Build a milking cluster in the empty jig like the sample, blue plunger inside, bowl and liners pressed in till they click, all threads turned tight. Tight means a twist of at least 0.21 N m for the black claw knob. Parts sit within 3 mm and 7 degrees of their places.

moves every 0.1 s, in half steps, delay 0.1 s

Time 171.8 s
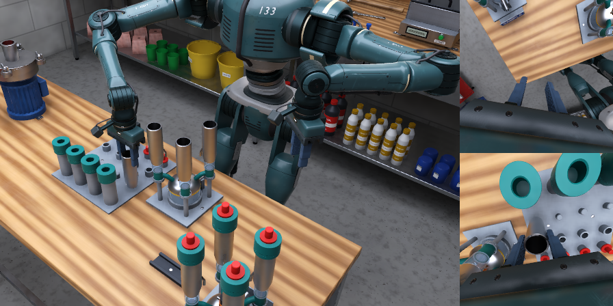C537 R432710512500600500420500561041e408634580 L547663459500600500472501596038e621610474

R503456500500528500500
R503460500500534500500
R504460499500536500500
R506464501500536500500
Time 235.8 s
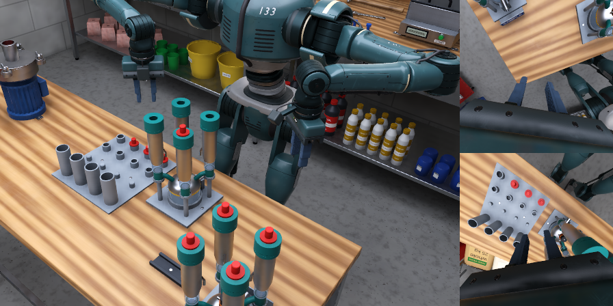C537 R443671533501600501599499514030e403609599 L547663460500600500472500596038e621610475

R457568565e498526581
R459572564
R462576558
R464580554
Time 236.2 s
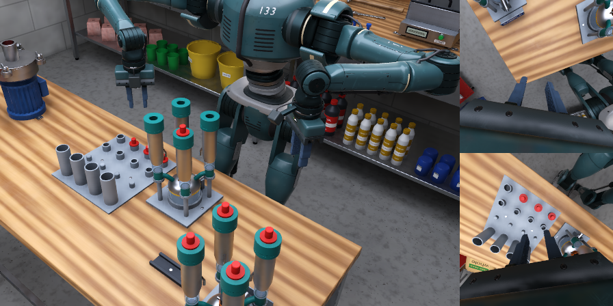C537 R435684545501600501599499514030e403613612 L547663460500600500472501596038e621610475

R468584549
R471586544
R478592536
R481594528
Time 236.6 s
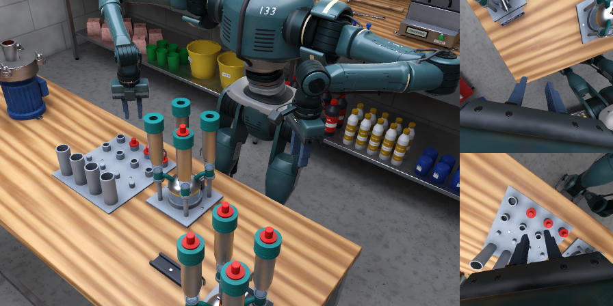C537 R428703556501600501599499513030e405620622 L547663460500600500472501596038e621610475

R488582517e497518484
R495564509
R497536503
hold
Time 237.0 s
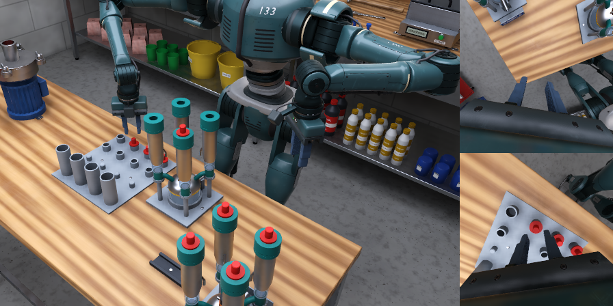C537 R425721560501600501599499514030e405624620 L547663460500600500472501596038e621610475

hold
hold
hold
R500514500
R500530500498500501500
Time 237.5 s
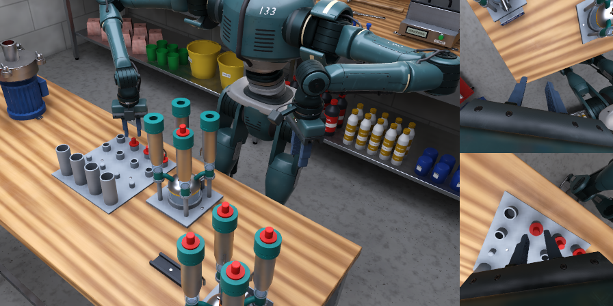C537 R425722561501600501599499513030e405625619 L547663460500600500472501596038e621610475

R498536501
R500532500
R500520500
hold
